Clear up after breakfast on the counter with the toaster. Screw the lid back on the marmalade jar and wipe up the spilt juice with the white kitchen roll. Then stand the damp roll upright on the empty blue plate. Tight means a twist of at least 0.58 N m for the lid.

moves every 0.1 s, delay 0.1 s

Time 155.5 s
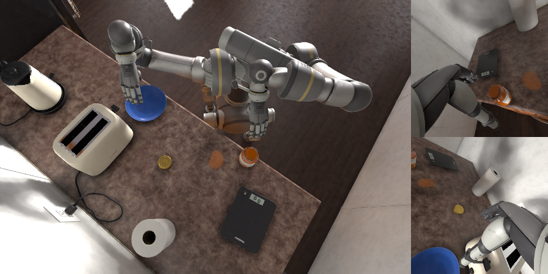C571 R439684362500600500508500400081t513490603i518589604m503590605r489590602l476588586e429709419 L541691331500600500492500600081t513510603i518411604m503410605r489410602l476412586e617658340

hold
R501506495t500503501i500497501m500496500r500496500l500497501 L500502495502502503500
R503516488499500500500t500506502m500498500l500497502 L500504488504505507500
R505528480t500522504i500489503m500494501 L500508479508508513500
R507539472498499500500t500501500i500498500m500498500r500499500l500501500 L499511472512510517500
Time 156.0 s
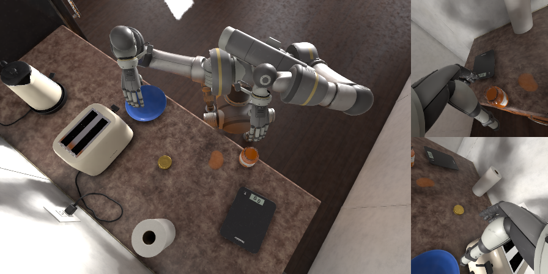C571 R440688358500600499508499400081t513493604i518586605m503587605r490586602l476585587e430711421 L540692328493600504497495600081t513510603i518411604m503410605r489410602l476412586e619661338

R509546466498499499500t500510501i500495501m500496500l500499500 L500514466515512520500
R510549462498500499500t500491498i500504499m500500499 L501518464516512522500
R511548460498500500500m500501500 L507523465514511524500
R511545460498499500500e499501498 L513528469512510527500
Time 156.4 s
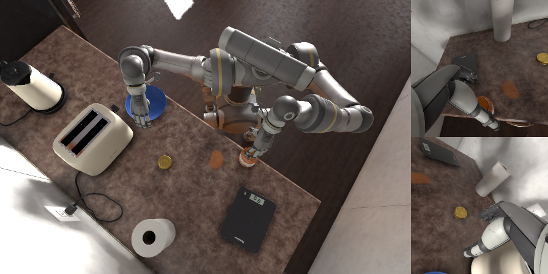C571 R443708343501600497509497400072t512499606i518583606m503584605r490586602l477583589e432716426 L539699314466589530519476595081t513510603i518411604m503410605r489410602l476412586e631681331

R512539460499499500500e496495490 L519533474509509529500
R512534461e494492482 L524536480506508530500
R511529463501499500500e493491476 L528539484505508530500
R511523466502499500500 L530539488505508531500
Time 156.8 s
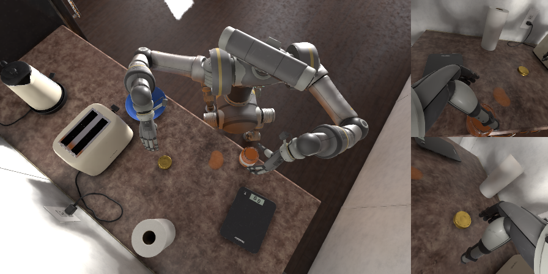C571 R448725326501600497510497401079t512494605i518585606m503585605r490586602l477582589e430715421 L547712304438564546542478588081t513510603i518411604m503410605r489410602l476412586e648711333

R510519469 L530538490504508530500
R509517470501500501500 L528537491504508528500
R507515475501499501500 L523532493504507524500
R506511481501499500500 L517525494504506518500
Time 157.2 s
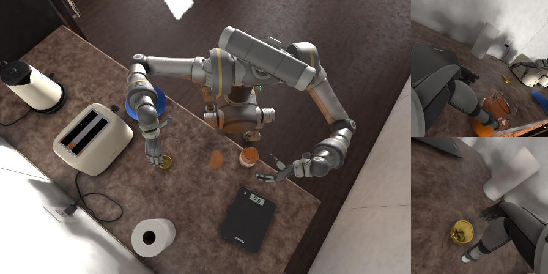C571 R453733313500600499511499401079t512494605i518585606m503585605r490586602l477582589e427712409 L560727300423530557558494581081t513510603i518411604m503410605r489410602l476412586e656740346

R504506489501500500500 L510515497503504511500
L504506499501502505500
R500501500
hold
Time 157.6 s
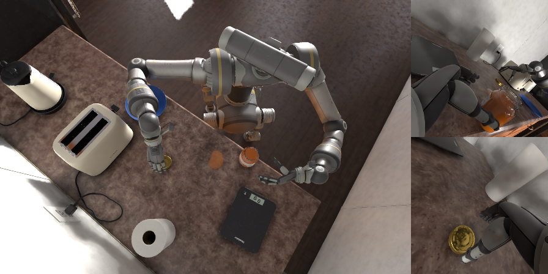C571 R454735309500600500512500401079t512494605i518585606m503585605r490586602l477582589e427711404 L563732299423517561562501578081t513510603i518411604m503410605r489410602l476412586e654751351

hold
hold
R500505501500501500500 L494504506
R500511501499502500500 L487508513500499499500
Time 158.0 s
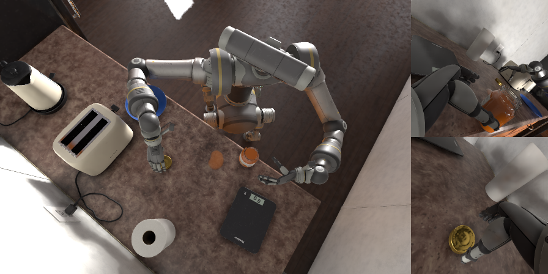C571 R454736309500600500511500401079t512494605i518585606m503585605r490586602l477582589e427711404 L563732299423517561562500578081t513510603i518411604m503410605r489410602l476412586e654751351

R500518501499502500500 L481511518500498499500
R500520501500503500500 L478512520500497499500e503506506
R500519501 L478510518e501505503
R500515500 L481507515e498504501
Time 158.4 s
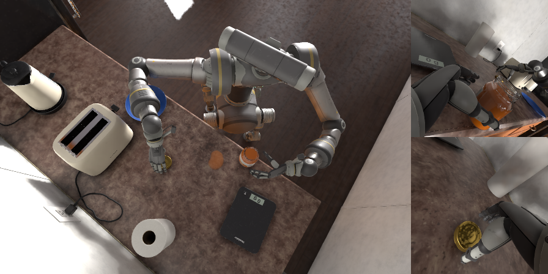C571 R454743309500600500508500400079t512494605i518585606m503585605r490586602l477582589e427711406 L555737307421518559560500580081t513510603i518411604m503410605r489410602l476412586e654754354

R500511500 L485505511e496503500
R500508500t500502500m500499500r500499500l500497501 L489504508t500499501i500502501m500502500r500502500l500501501e497503500
R500507500t500505500i500497500m500496500r500495500l500495502 L492503506t500496501i500505501m500505500r500505500l500503502e498502500
R500505500l500495502 L494502505t500496501r500505500e498501500
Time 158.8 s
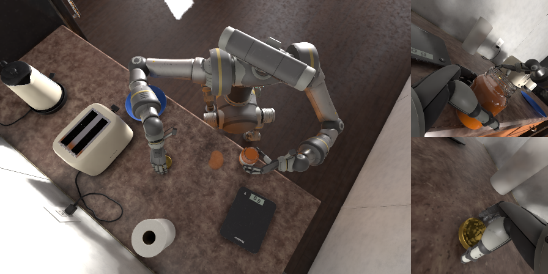C571 R454748309500600500508500400077t512495605i518585606m503585605r490585602l477579590e427711407 L549739311421518559560500580081t513509604i518412605m503411605r490411602l476413586e653755354

R500502500t500504500i500497500m500496500r500495500l500495501 L496500503t500494501i500505500m500505500r500505500l500503502e499500500
Rt500504500i500497500m500495500r500495500l499495500 Lt500493500i500505500m500505500r500505500l500503502
Rt500504500i500496500r500495500 Li500505500m500505500r500505500l500504502
Rt500504500m500495500r500495500 Lt500501500i500501500m500505500r500505500l500504502
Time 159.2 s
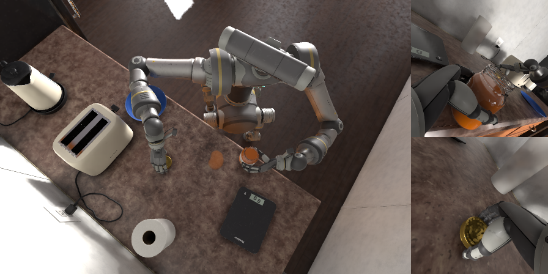C571 R454749309500600500508500400066t513501605i518580606m503579605r490578602l477570593e427711407 L547739312421518559560500580072t513503604i518419605m503418605r490418602l477417588e653756354

Rt500504500i500497500m500495500r500495500l500498499 Lt499497500i500501500m500501500r500505500l500505502
Rt500504500i500497500m500495500r500495500l500495500 Lt500479501i500510501m500504500
Rt500499500i500497500m500500499r500495500l500494500 Lt502459496i499520501m500509500r500504500
Ri500497500m500501500r500495500l500494500 Lt503449489i499526499m500513499r500506500
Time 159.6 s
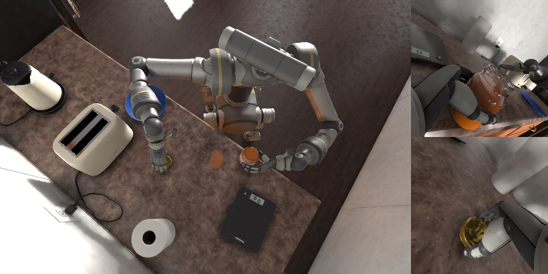C571 R454749309500600500508500400060t513503605i518576606m503575606r490572602l477567592e427711407 L547739312421518559560500580069t513502604i518420605m503419605r489421602l477422591e653756354

Rt500508500i500498500m500498500r500499500l500507500 Lt503451490i499527499m500514499r500508501l500501501
R501498500500498500500t501528497i500490500m500492500r500501500 Lt503452489i499529498m500516499l500504502
R505490500500491500500t503544489i499480498m500487498 L500501500501501500500l501505502
R512482501500482500500t504546487i499476498m500485498 L500501499501502500500r501508500l501503501
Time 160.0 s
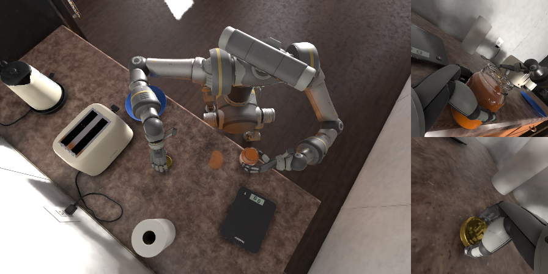C571 R454748309500600500510500401057t513506605i518576606m503576605r490571602l476571592e427711407 L547739312421518559560500580067t513499605i517420605m503419605r489420602l476423591e653756354

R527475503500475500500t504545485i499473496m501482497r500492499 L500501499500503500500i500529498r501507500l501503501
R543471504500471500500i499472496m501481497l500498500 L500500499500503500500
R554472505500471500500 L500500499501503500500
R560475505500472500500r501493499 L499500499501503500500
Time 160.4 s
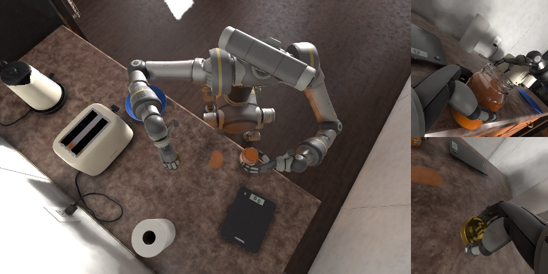C571 R469737310500600500547500411055t514508605i518576605m503576605r489569602l477571592e427711402 L547739312424518562563500577067t515499605i518420605m503420605r489421602l477423591e652756353

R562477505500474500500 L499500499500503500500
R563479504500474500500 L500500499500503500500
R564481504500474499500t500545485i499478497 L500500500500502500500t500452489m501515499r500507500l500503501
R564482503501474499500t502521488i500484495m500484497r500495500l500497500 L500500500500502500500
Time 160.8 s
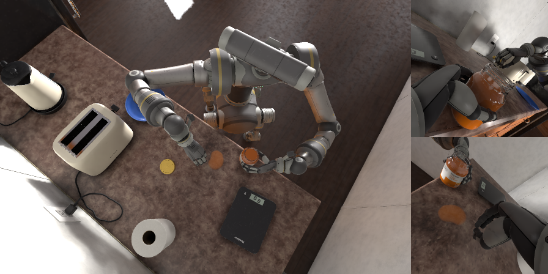C571 R496727312499600499578500437000t516544595i517552603m504560603r490564601l477570592e427707385 L547739312427518566567500575067t515499605i518420605m503420605r489421602l477423591e650756352

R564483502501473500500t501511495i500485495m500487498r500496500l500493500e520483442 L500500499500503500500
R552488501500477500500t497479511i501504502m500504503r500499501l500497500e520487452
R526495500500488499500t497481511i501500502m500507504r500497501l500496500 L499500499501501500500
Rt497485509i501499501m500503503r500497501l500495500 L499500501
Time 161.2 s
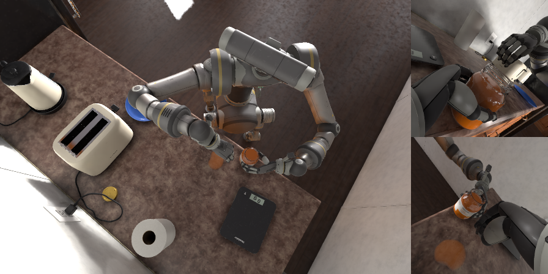C571 R520721313499600500595500468000t514542598i517553604m504553603r490561602l476565592e435699363 L547739312429518568569500573067t514499604i518420605m504420605r489421602l477423591e649756351

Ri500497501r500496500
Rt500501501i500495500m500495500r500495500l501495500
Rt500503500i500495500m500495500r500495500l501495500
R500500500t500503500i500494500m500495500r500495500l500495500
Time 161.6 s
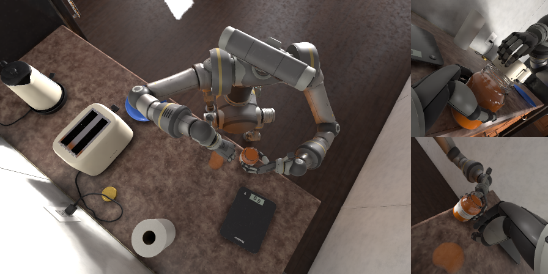C571 R520721313500600500595500468006t512533604i518550606m504552605r490556602l477560592e436699362 L547739312429517568569500572067t513499604i518420605m504420605r489420602l477423591e649756351

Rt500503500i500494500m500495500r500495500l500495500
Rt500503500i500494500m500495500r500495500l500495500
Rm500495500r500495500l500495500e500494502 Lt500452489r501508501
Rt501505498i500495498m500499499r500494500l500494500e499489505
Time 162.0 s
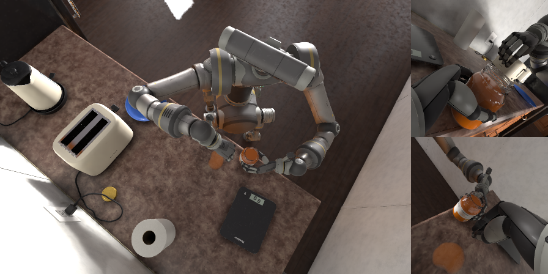C571 R520721313500600500595500468000t512535605i518544606m504545605r490549602l477553592e436699362 L547739312429518568569500572067t513499604i518420605m504420605r489420602l477423591e649756351

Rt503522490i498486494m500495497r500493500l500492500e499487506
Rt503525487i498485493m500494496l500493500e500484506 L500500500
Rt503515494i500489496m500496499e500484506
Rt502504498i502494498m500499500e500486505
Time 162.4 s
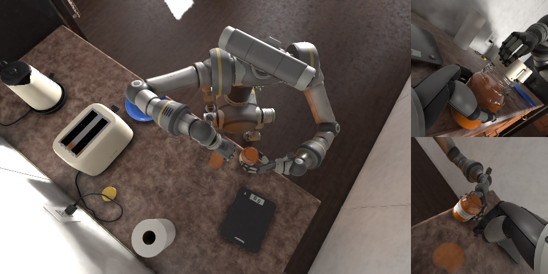C571 R520721313500600500595500468000t511540603i517543606m503544604r490542602l476545592e435693364 L547739312429518568569500572067t513499604i518420605m504420605r490420602l477423591e649756351

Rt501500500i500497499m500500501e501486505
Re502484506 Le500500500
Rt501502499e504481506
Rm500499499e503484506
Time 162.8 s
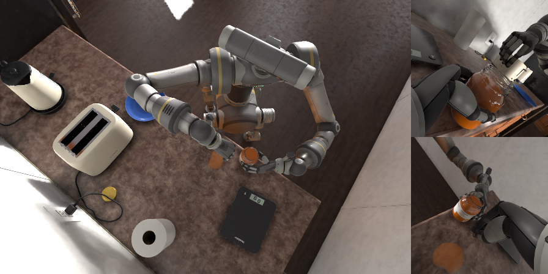C571 R520721314500600500595499468000t511537604i519543606m503544605r490542602l477544592e436686366 L547739312429518568569500572067t512499604i518420605m504420605r490420602l477423591e648756351

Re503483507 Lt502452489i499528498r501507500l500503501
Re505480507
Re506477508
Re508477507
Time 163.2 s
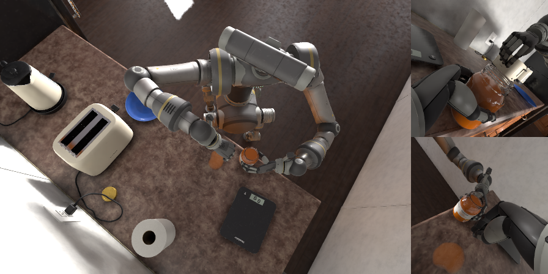C571 R520721313500600500595500468000t511537603i519543606m503544605r490542602l477544592e438679369 L547739312429518568569500572067t512499604i518420605m504420605r490420602l477422591e649756351

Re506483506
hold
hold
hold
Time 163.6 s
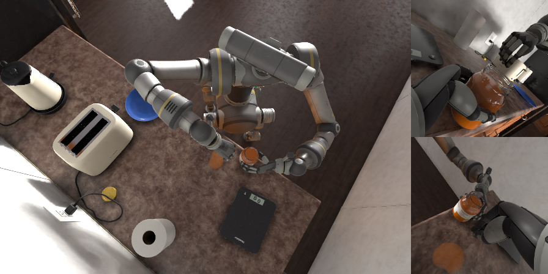C571 R520721313500600500595500468000t511537603i519543606m503544605r490542602l477544592e440672371 L547739312429518568569500572067t512499604i518420605m504420605r490420602l477422591e649756351

Ri499497499
R499500499
R491502495501507501500t501495501i500505501m500507502r499508502l498507502
R481505489502516502500t500476503i500523503m500524503r499520503l497522502
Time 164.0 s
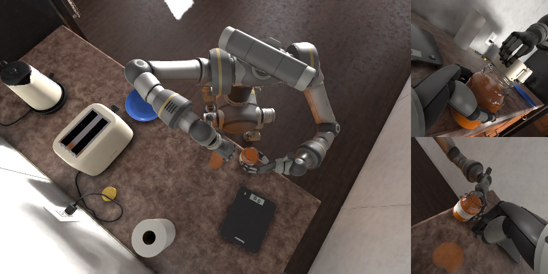C571 R519721313500600500594500467000t511537604i518543606m503544605r490542602l476544592e440672371 L547739312429518568569500572067t512499604i518420605m504420605r490420602l477422591e649756351

R468508483503525504500t501461502i501534502m500533502r499537501l500534498
R458510478504533505500t500463499i499532499m501531499r500535498l501529496 Lt503452489r500508500
R450510475504537505500t501477498i499522497m501519498r501524497e500491515
R445511474505538504500m500510498l502509496e503488512
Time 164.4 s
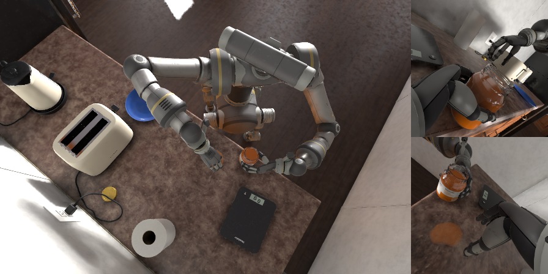C571 R504725305496600506573507432064t512500606i518575608m503578607r489579604l475578591e439671376 L547739312429518568569500572067t513499604i518420605m504420605r490420602l477422591e649756351

R442511476505537503500e503490509
R440511477504536502500l501504498e504491505
R439511480503534501500e503493503
R438511483503532501500e502496501
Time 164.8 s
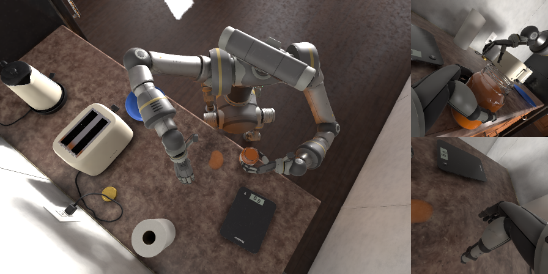C571 R479729295499599515527515405077t513494605i518584606m503584605r489585602l477583588e439668380 L547739312429518568569500572067t513499604i518420605m504420605r490420602l477423591e649756351

R438510485501529501500e501498500
R438510487500528501500e501500499
R438510489498527501500e500501499
R437510491497526502500e500501498
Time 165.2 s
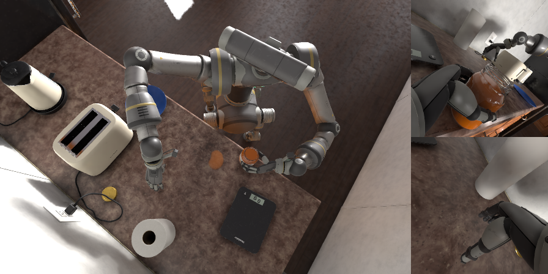C571 R452734290505599515483516403078t513494605i518585606m503584605r490585602l476584588e440667381 L547739312429517568569500572067t513499604i518420605m504420605r490420602l477423591e649756351

R439509494495524503500e500501498
R442510496494523504500e501500497
R448510497493522505500e502498494
R454509498493521505500e504496492
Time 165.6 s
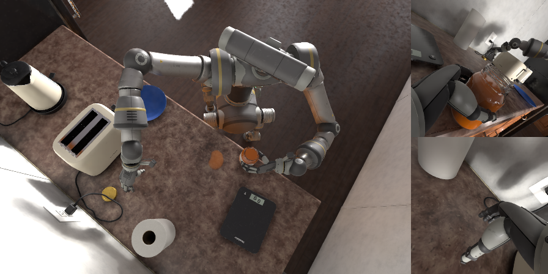C571 R426738287505600506449508414078t513494605i518585606m503584605r490585602l476584588e439668380 L547739312429518568569500572067t513499604i518420605m504420605r490420602l477423591e649756351

R463508499494519506500
R473508499495517506500
R484505498496514506500
R492504499497511504500
